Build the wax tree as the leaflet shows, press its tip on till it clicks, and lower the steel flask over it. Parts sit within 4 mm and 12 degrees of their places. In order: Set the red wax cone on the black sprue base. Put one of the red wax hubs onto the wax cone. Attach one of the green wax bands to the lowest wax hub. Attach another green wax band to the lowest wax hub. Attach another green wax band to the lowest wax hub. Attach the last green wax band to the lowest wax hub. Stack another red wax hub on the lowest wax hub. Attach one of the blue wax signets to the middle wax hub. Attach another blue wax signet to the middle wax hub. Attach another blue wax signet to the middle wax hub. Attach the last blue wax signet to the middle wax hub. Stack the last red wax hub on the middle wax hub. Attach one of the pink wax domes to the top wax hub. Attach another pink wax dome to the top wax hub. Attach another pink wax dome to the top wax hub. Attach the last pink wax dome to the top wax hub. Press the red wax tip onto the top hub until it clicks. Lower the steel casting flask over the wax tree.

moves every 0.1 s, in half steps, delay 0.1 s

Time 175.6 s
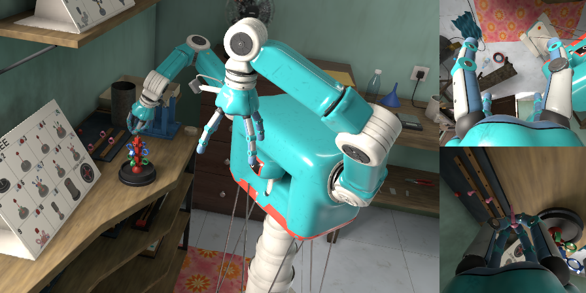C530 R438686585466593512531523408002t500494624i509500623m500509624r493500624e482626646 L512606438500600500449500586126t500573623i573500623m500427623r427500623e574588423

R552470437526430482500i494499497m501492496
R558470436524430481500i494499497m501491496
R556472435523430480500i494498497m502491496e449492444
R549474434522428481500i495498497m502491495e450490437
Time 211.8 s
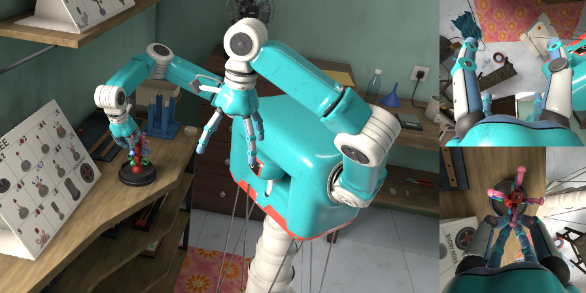C530 R439680549522591535554519418002t500491624i508500623m500507624r493500625e453623598 L512606438500600500449500586126t500573623i573500623m500427623r427500623e574588423

hold
hold
Rt500505497i497500499m500492496r508500496
Rt500502499i499500499m500497498r504500498
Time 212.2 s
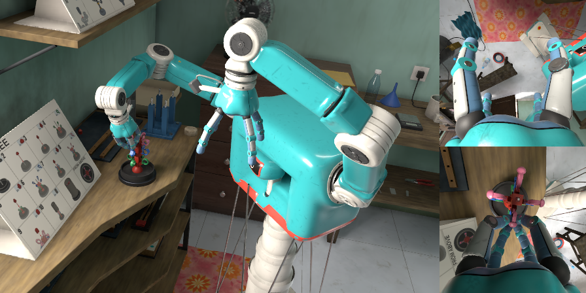C530 R440680550522591535554519418002t500491624i508500622m500507625r493500625e453623598 L512606438500600500449500586126t500573623i573500623m500427623r427500623e574588423

Rt500499500i501500500m500501500r499500500
Rt500498500i502500500m500502500r498500500
Rt500497500i503500500m500503500r497500500
Rt500496500i505500500m500504500r496500499
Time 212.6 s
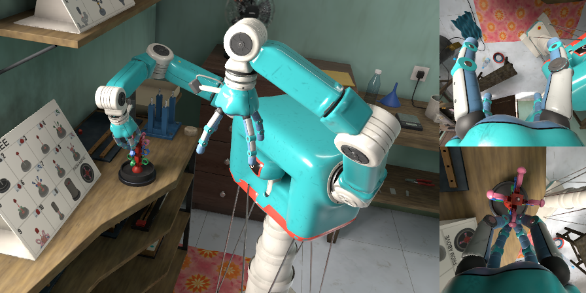C530 R440680550522591535554519418005t500489624i508500622m500508625r491500625e453623598 L512606438500600500449500586126t500573623i573500623m500427623r427500623e574588423

Rt500491500i511500500m500512499r488500499
Rt500492500i510500501m500512499r488500499
Rm500509499r491500499
hold
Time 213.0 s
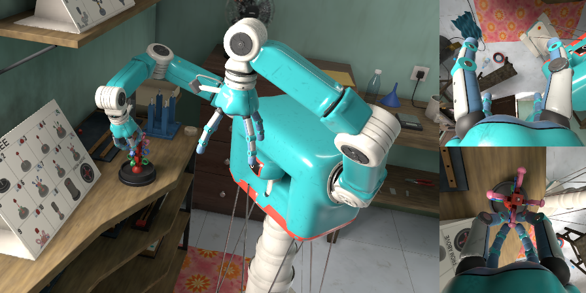C530 R440681550522591535554519418024t500481624i518500623m500518624r481500624e453623598 L512606438500600500449500586126t500573623i573500623m500427623r427500623e574588423

Rr499500500
hold
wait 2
R500486497t500495500i505500500m500504500r496500500
R494474495
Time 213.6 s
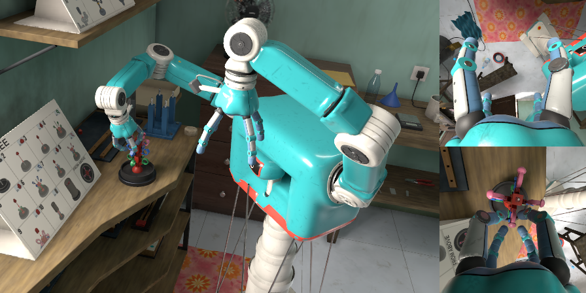C530 R440680550522591535554519418028t500479624i520500623m500521623r479500624e453623598 L512606438500600500449500586126t500573623i573500623m500427623r427500623e574588423

R483468502499508504500
R474466515501518508500
R454470538502532517500
R438480559502544524500
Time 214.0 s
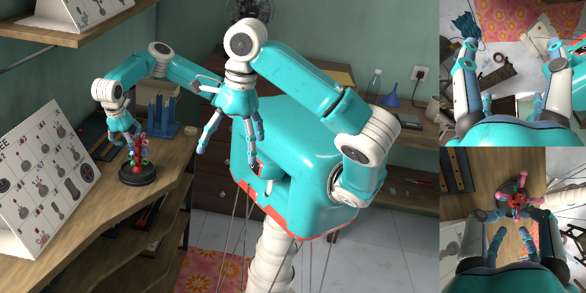C530 R434674551521592533545521413037t500475624i525500623m500525623r475500624e454621600 L512606438500600500449500586126t500573623i573500623m500427623r427500623e574588423

R431500576501550526500e511498548
R429518582499552524500e513504550
R430530583496552525500e513512552
R433540582496550525500
